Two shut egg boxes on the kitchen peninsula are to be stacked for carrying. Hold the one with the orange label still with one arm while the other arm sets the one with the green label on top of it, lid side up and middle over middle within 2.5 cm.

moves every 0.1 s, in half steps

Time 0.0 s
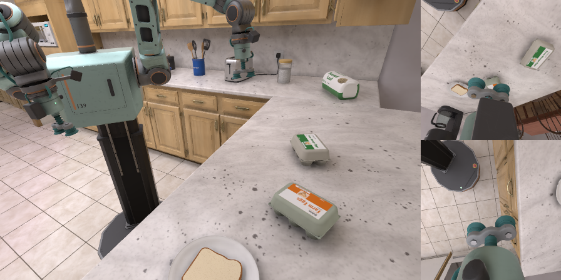C529 R404565381512599504590491457040e331484402 L526552443506599492600494504040e452472449

hold
L504504491500502500500
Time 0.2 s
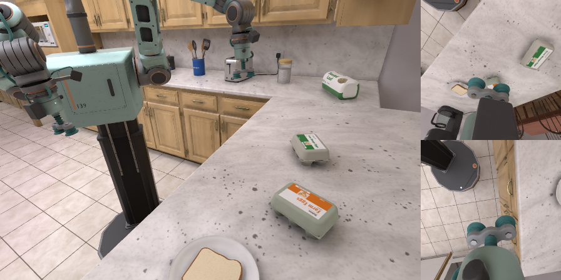C529 R404565381512599504590491457040e331485402 L526552443506599492600494504040e452472449

L510512474500504500500
L519522452502508499500
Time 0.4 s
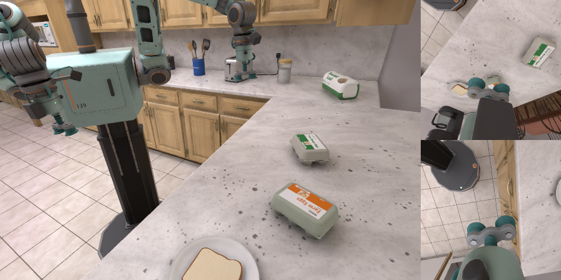C529 R404565381512599504590491457040e331485402 L527553439506599492600494502040e454473448

L528530436501514497500
L533536424499518498500
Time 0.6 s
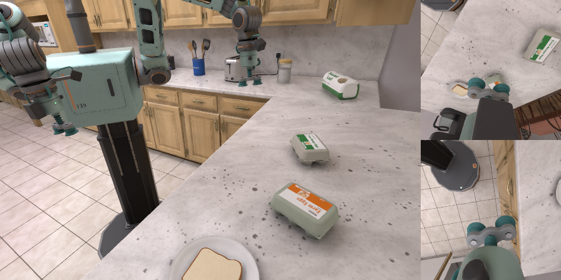C529 R404565381512599504590491457040e331485402 L530556434506599492600493498040e457475445

L534540417499518498500e544534464
L535542416501520497500
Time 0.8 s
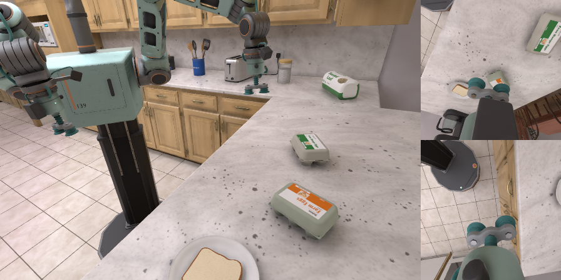C529 R404565381512599504590491457040e331484402 L534561423506600492599493489040e462479441

L537544415500522496500
L537544415500522496500
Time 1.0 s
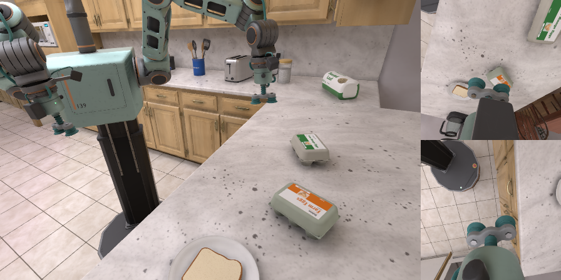C529 R404565381512599504590491457040e331484402 L538566413507599492598492481040e467483437

L535546416500524496500
L534546417498524497500
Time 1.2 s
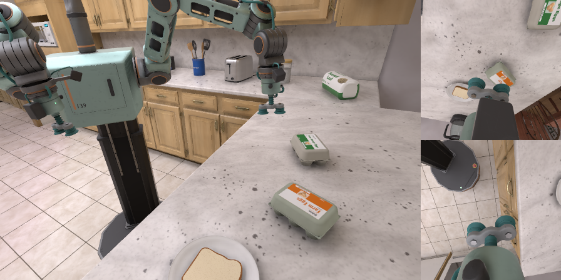C529 R404565381512599504590491457040e331484402 L542571404507599492596491472040e473488434

L534546417499524498500e550560470
L536548418501522497500
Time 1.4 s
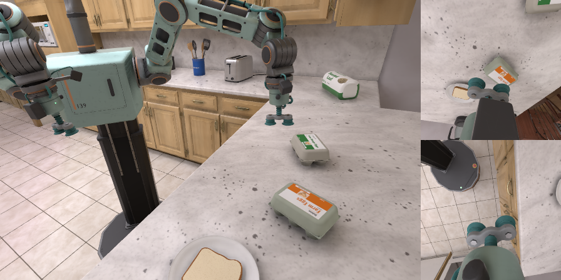C529 R404565381512599504590491457040e331485402 L546576395506599492593491464040e478495431

L535552419500522496500
L535554419500522496500
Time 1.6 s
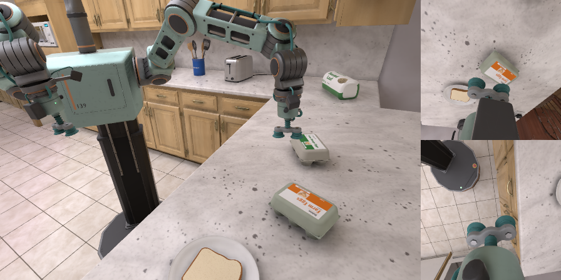C529 R404565381512599504590491457040e331485402 L549581388507599492590490458040e484502429

L534556421500522496500
L532556427498522497500
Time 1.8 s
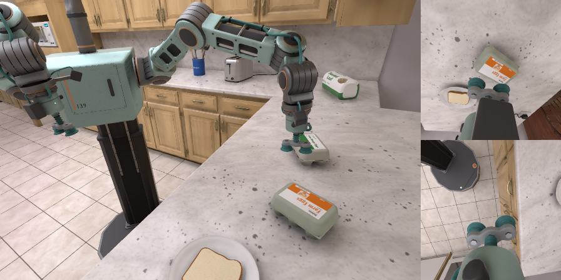C529 R404565381512599504590491457040e331485402 L553588378507599492585489449040e491511427

L530560430499520498500
L525558442499516498500
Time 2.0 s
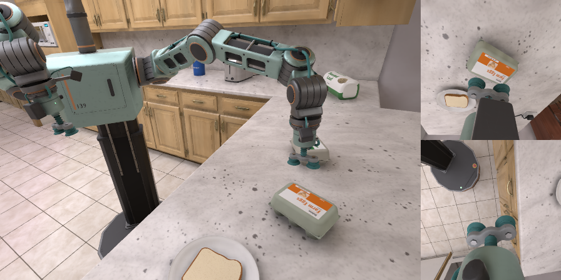C529 R404565381512599504590491457040e331485402 L555593372507599492582490444040e498521427

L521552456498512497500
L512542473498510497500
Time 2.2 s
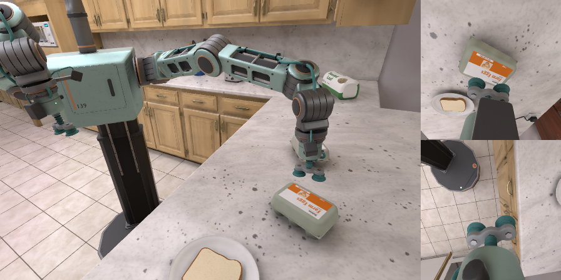C529 R404565381512599504590491457040e331485402 L558601366507599491579489440040e502531428

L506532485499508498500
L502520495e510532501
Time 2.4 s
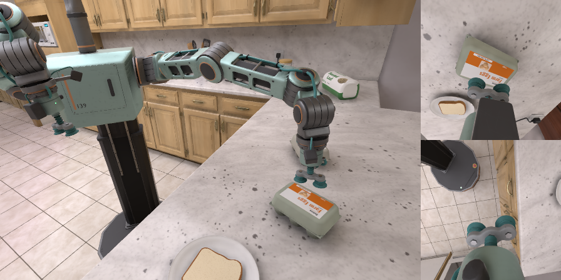C529 R404565381512599504590491457040e331485402 L558604365507599491578489438040e504536428

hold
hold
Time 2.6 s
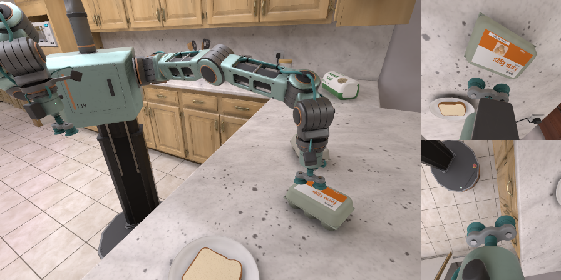C529 R404565381512599504590491457040e331484402 L558604365507599491578488438040e504538428

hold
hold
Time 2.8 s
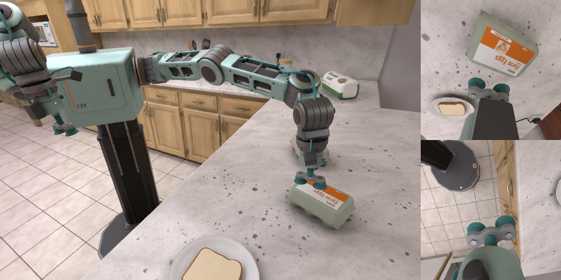C529 R404565381512599504590491457040e331485402 L558604365508599491578488438040e504538428

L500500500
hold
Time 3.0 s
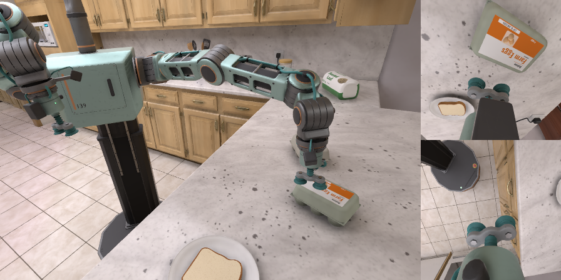C529 R404565381512599504590491457040e331485402 L558604365508599490578488438040e504538428

L504500503
L511502508501506497500
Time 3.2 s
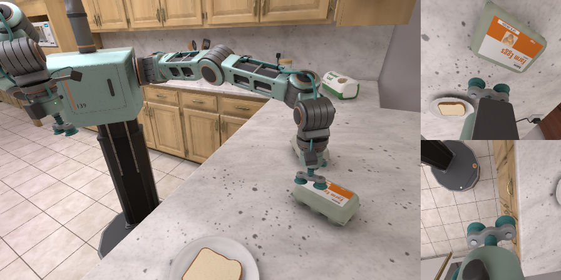C529 R404565381512599504590491457040e331485402 L559604366508599491577488437040e505538428

L519504513503512496500
L524506519503516498500
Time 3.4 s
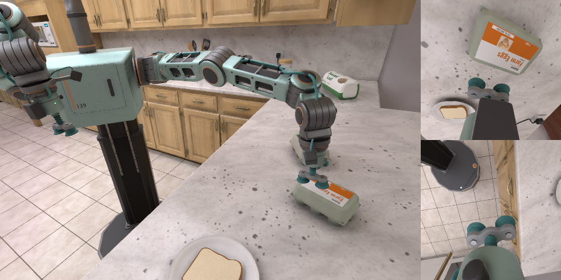C529 R404565381512599504590491457040e331485402 L561605367509599491573488433040e506539429

L528508521503520498500
L528508521503518496500
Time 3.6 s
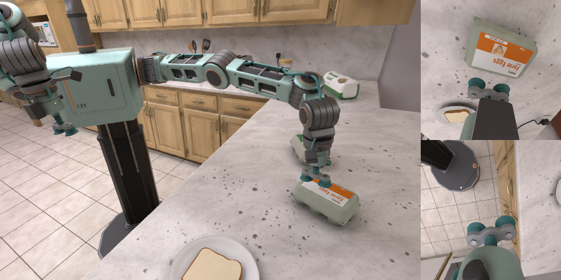C529 R404565381512599504590491457040e331485402 L565606369509599492568488428040e508542431

L525506516503516496500
L519504513503512498500
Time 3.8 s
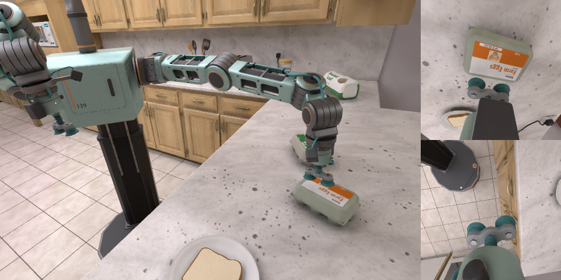C529 R404565381512599504590491457040e331484402 L567607371509599492564488424040e509544432

L513502511503508498500
hold
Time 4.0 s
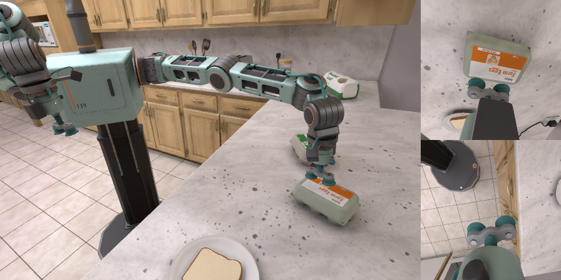C529 R404565381512599504590491457040e331485402 L568607372510599493562489422040e510545433

hold
L500500500
hold
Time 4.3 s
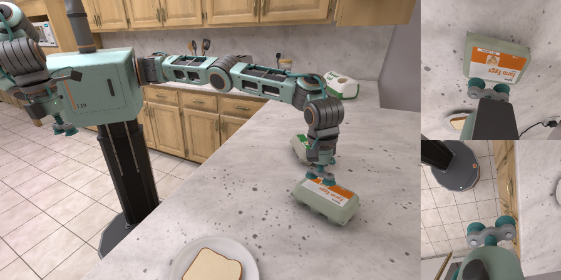C529 R404565381512599504590491457040e331485402 L568607372510599493562488422040e510545433

L503502501500500500460
L509508504
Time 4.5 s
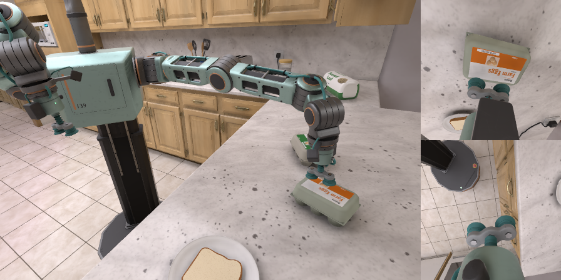C529 R404565381512599504590491457040e331485402 L569607372510599493562488422040e511546433

L517516509
L519526510
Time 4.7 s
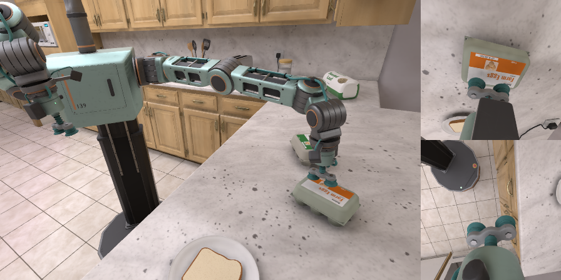C529 R404565381512599504590491457040e331485402 L571609373510599493562489422000e511548434

L517534509
L510532506
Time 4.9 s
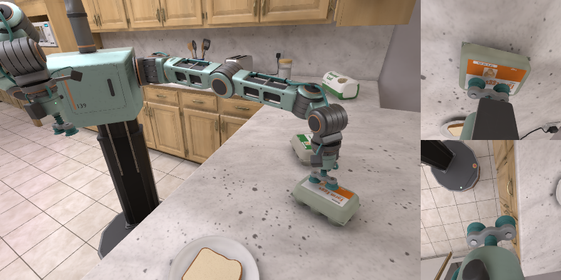C529 R404565381512599504590491457040e331485402 L572612374510599493562489422000e512551435

L505528502
L502520499
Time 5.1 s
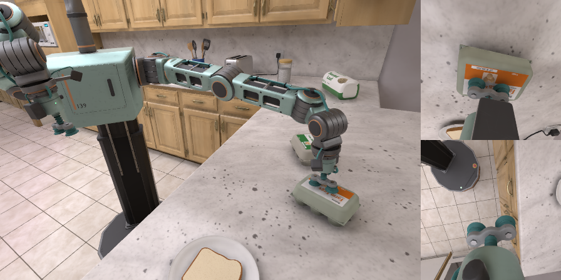C529 R404565381512599504590491457040e331484402 L573616374510599493562489422000e512553435

L500516500
L500508500
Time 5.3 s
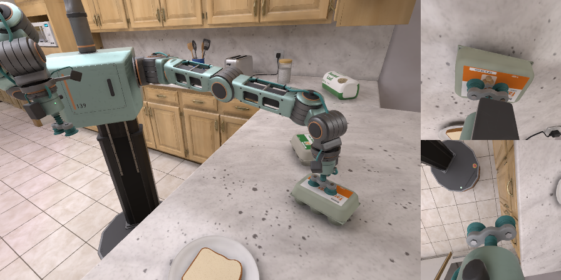C529 R404565381512599504590491457040e331484402 L573617375509599493562489422000e512555435

L500508500499502498500
hold
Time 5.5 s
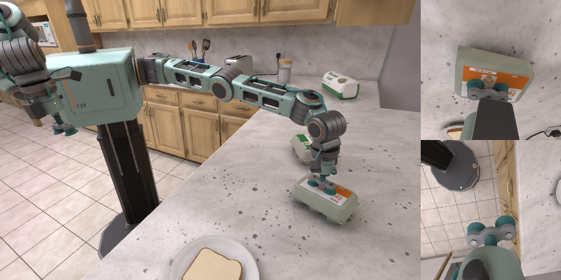C529 R403565381512599504590491457040e331484402 L573617375509599493562489422000e512555435

hold
L501490497e501500502
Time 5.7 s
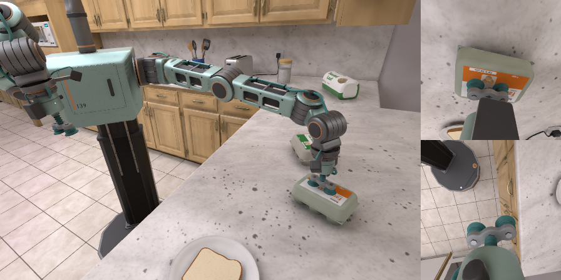C529 R404565381512599504590491457040e331485402 L573617375509599493562489422000e512554435

L501474497e503488501
L496456497
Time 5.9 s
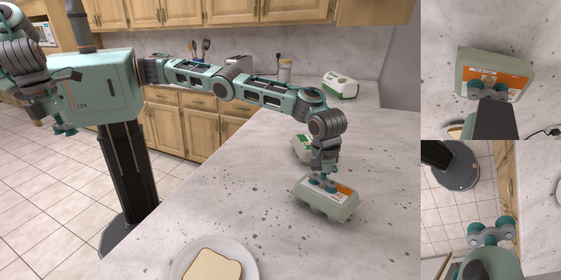C529 R404565381512599504590491457040e331485402 L573614374510599493561489422000e512554435

L489448501
L489450504
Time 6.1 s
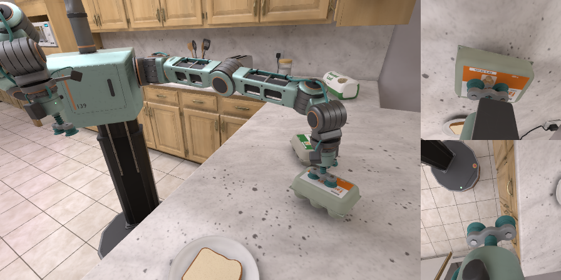C529 R404565381512599504590491457040e331485402 L571609375510599493561488422000e512549435

L491464505
L495482503
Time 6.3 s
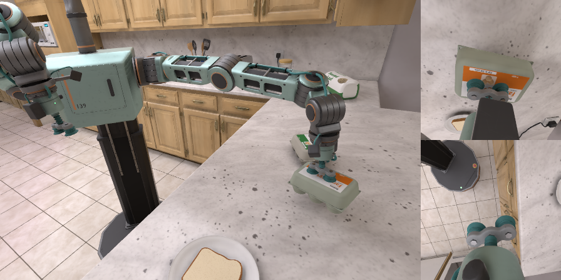C529 R404565381512599504590491457040e331485402 L571606375510599493561488422000e512546435

L500494500
hold
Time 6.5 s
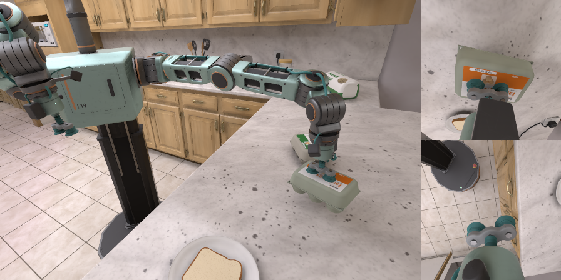C529 R404565381512599504590491457040e331485402 L570606375510599493561489422000e512545435

hold
L479496503499494498500
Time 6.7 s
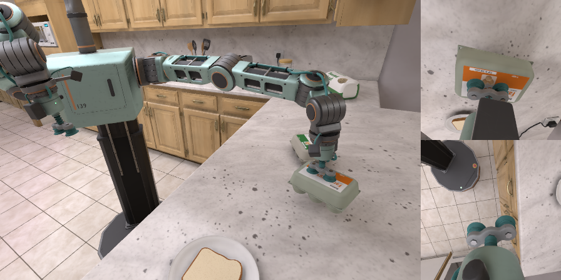C529 R404565381512599504590491457040e331485402 L571606375510599493561489422000e512545435

L457496508498488501500
L438492516499480503500e428422442
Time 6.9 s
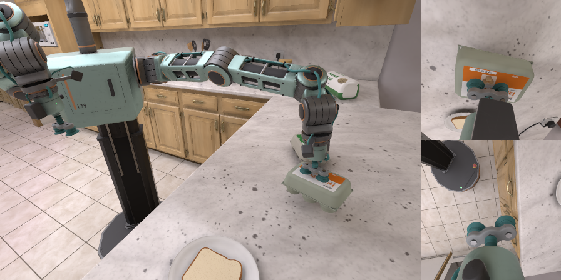C529 R404565381512599504590491457040e331485402 L565606376509599493566489426000e509540432

L428488522501472502500e396414425
L421484526500466500500
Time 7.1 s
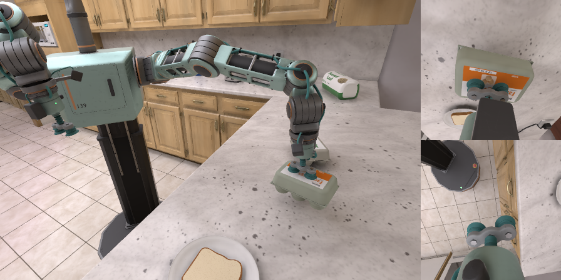C529 R404565381512599504590491457040e331484402 L559605378509599494572489431000e498531424

L416488526500464500500
L417494528501464502500
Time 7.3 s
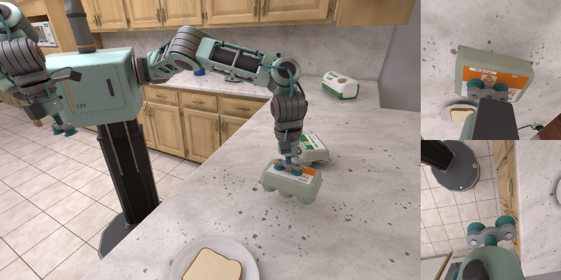C529 R403565381512599504590491457040e331484402 L547604382510599495583489445000e486524418

L419498527501464502500
L420500525501464502500
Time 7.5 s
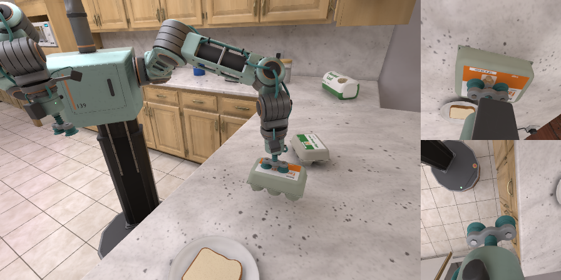C529 R404565381512599504590491457040e331484402 L541604384509599496588490453000e476520414

L417500524503464501500
L414502526503464501500e418480484
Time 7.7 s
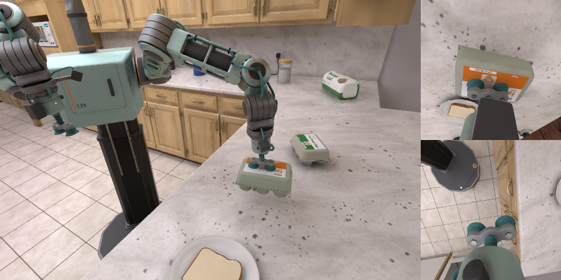C529 R404565381512599504590491457040e331484402 L530605387509600498595491469000e468516413

L414504526501464502500e422476491
L411510525500464500500e434460505
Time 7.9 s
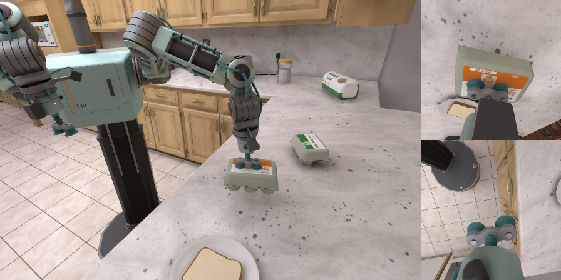C529 R404565381512599504590491457040e331485402 L520605390509600499598491482000e459514411

L409514526502464499500e444446518
L416520527503472501500e459454521
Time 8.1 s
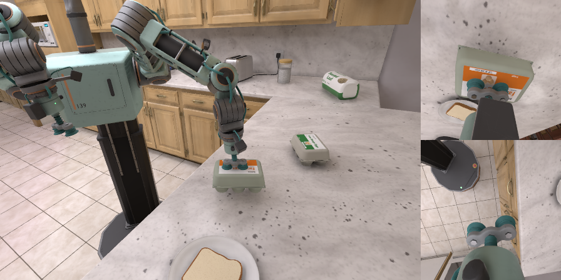C529 R404565381512599504590491457040e331484402 L513607392509600500599491493000e453508413

L428526522503484501500e475466516
L449530515502492499500e492482511
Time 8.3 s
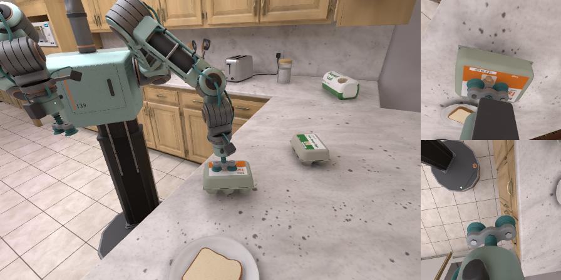C529 R404565381512599504590491457040e331485402 L504611395508600502600492500000e450505415

L472532507e507494505
L490528503e516502500
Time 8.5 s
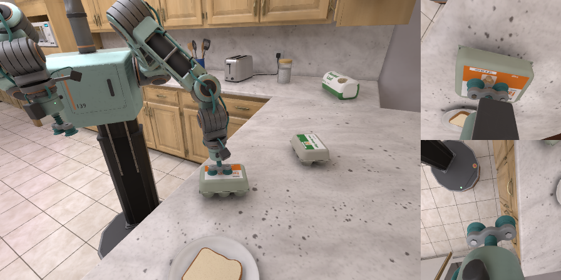C529 R404565381512599504590491457040e331485402 L501615395509600502600491500000e451504416

L498522501e518504499
L500512500e509504500
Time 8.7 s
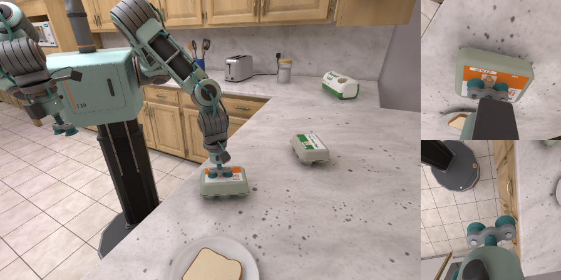C529 R404565381512599504590491457040e331484402 L502617395509600502600491501000e453504416

L498502501500500500500
hold
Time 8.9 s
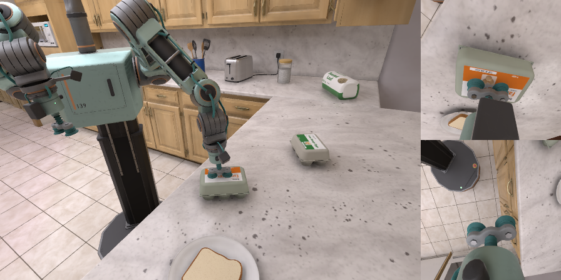C529 R404565381512599504590491457040e331485402 L501617396509600502600491501000e453504416

hold
R518508504501506497500 L500502500500500500530
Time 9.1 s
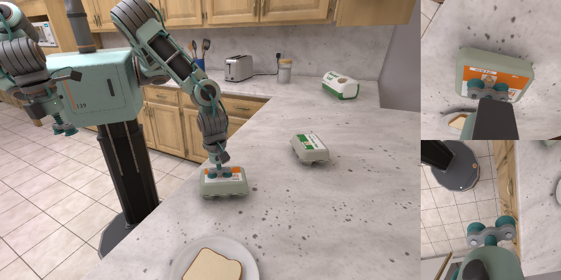C529 R404565381512599504590491457040e331485402 L501617396509600502600491501000e453504416

R534518508501512493500 L500504500
R548526512501516490500
